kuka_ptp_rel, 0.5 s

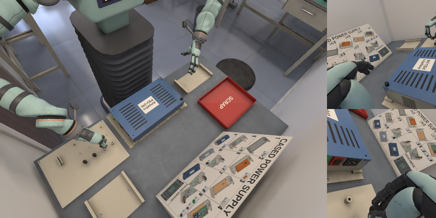R joints 18 79 -41 104 83 -29 3, 429 -368 77, 6 3 -100, 86 50 7, 7, tips 12 26 104, 18 47 106, 3 45 105. L joints 72 74 -101 125 -1 -11 117, 378 122 153, -12 -49 -86, -84 52 -18, 81, tips 13 31 88, 18 -110 90, 3 -111 91. Torso joints 321. Base. Camera 699 -352 731, -31 37 -88, 65 75 8

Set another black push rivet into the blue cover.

R: PTP_REL {A1 -0.76, A2 -7.85, A3 3.15, A4 15.88, A5 -24.43, A6 -17.18, A7 33.52}
R: GRIP(0.0)
R: SET_thumb({thumb_x 0.3, thumb_y 2.4, thumb_z -1.4})
R: SET_index({index_x -0.4, index_y -2.5, index_z -1.2})
